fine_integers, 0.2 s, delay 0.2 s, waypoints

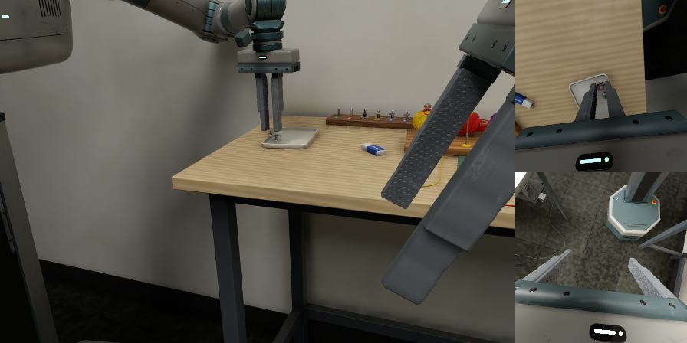R 639 -368 142, -47 2 -88, 8 100 -2, 128. L 443 319 49, 0 0 -100, -95 31 0, 20. Base. Camera 593 -671 289, -18 93 -33, 98 17 -6
63873,-36804,14179,-1140,-26499,-31,12800,44280,31916,4910,18473,-25393,-18,1967,0,0,0

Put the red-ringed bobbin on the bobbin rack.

63848,-36754,14235,-1138,-26498,-45,12800,46763,34820,8257,18310,-25518,-36,1593,28,12,5
